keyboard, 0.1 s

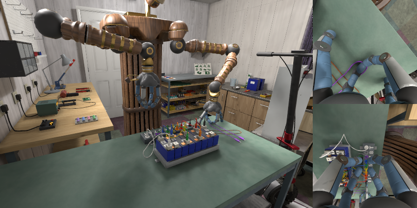R -45 281 803, 0 100 0, 31 0 95, 31, tips 0 -25 179, 25 0 179, 0 25 179, -25 0 179. L 417 516 1050, 0 100 0, -40 0 91, 0, tips 0 6 164, 116 -1 177, 0 -9 164, -116 -1 177. Base. Camera 529, 0 33 94, 100 -1 0

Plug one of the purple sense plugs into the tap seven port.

R> x1
